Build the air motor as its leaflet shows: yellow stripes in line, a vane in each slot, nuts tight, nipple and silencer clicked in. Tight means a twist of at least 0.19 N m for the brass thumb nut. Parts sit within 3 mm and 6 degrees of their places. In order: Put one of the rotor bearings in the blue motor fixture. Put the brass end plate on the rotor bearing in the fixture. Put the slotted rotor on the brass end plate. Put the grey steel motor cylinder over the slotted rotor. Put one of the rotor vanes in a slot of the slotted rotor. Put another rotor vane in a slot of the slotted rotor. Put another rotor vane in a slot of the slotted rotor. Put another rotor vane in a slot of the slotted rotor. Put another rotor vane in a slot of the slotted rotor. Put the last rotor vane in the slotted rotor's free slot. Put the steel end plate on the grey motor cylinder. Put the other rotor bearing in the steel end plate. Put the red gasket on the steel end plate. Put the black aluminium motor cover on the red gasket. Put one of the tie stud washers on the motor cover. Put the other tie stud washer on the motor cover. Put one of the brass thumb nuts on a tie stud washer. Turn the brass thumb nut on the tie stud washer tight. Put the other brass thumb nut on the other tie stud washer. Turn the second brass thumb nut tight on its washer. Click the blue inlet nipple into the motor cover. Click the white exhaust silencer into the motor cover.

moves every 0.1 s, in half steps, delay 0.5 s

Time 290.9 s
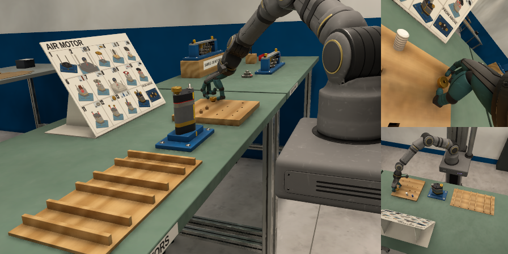C517 R517570564499600500429500570019t514517591i514561592m506536562e567486484

Rt501505497
Rt501508497i501492497m500500497
Rm500500497
Ri502491496
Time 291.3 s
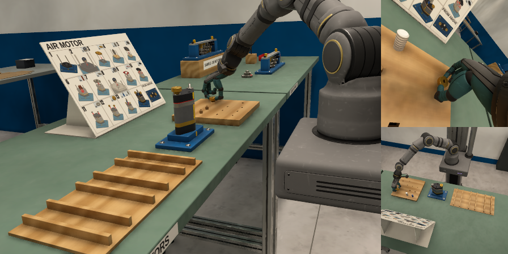C517 R517570564499600500429500570012t514521591i515555592m506536562e567486484

Ri502490496m500500497
hold
hold
R499470496500496500500m500500498
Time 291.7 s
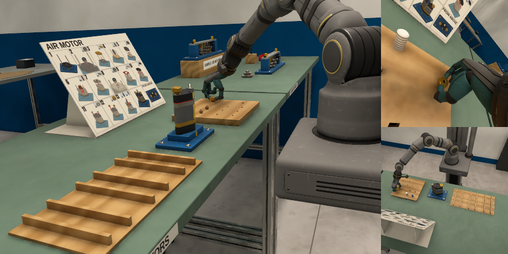C517 R517570564499600500429500570011t515522591i515554592m506536558e567486484

R497442490500490500500
R491412464500464500500
R484402435499434498500m500501499
R475408404499400498500
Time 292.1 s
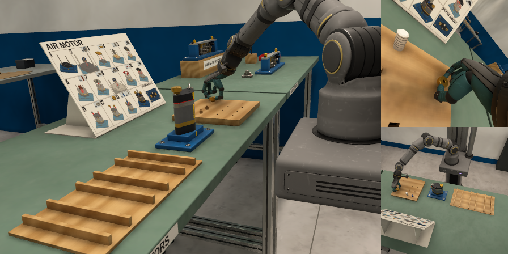C517 R517570564499600500429500570011t515522591i515554592m506536555e567486484

R469420381500378500500
R466430368500364500500
R465436364498360501500
R465438364498358501500
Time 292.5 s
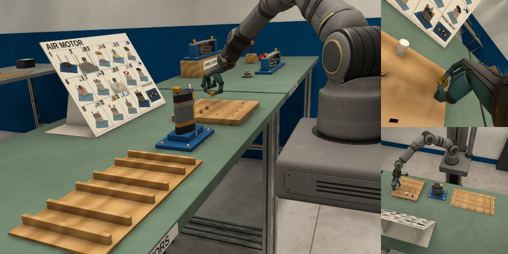C517 R517561561500600500422500562011t515522591i515554592m506536554e570481481

R464438362498356501500
R466442361498356501500
R466448361497356500500
R466460361497356500500
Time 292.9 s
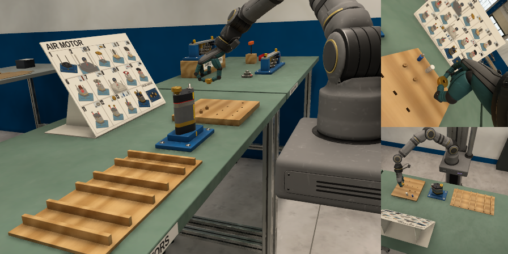C517 R512548542501600501400501502011t515522591i515554592m506537553e575478480

R464472362496358498500
R465486364496360498500
R467496370499366498500
R473510393499390498500
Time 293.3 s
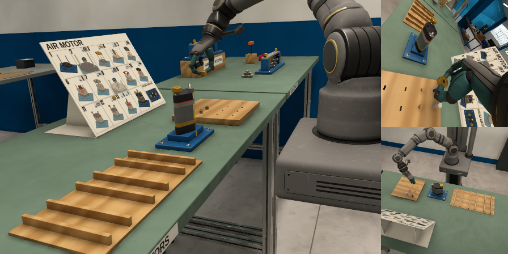C517 R506537517500600501436501423011t515522591i515554592m506537553e569479479

R481520422499420498500
R489520456499452498500
hold
hold
